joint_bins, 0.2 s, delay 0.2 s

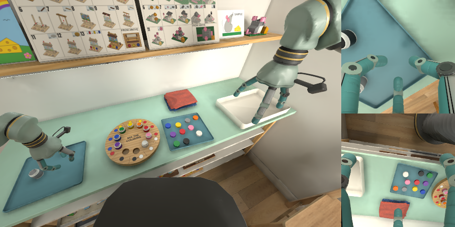R joints 111 56 -82 108 -125 141 91, 423 -305 1114, 0 0 -100, 0 100 0, 142, tips 0 -82 147, 71 41 147, -71 41 147. L joints 76 86 -89 112 -124 94 -83, 353 481 855, 0 0 -100, 14 -99 0, 42, tips 0 29 146, 25 -15 147, -25 -14 147. Torso joints 341. Base. Camera 107 0 1380, 72 -1 -69, -1 -100 0

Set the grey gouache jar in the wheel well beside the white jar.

128 128 128 128 128 128 128 255 128 128 128 128 128 128 128 128 128 124 136 129 107 137 123 100 75 128 128 128 128 128 128 128 128 128 128 128 128 128
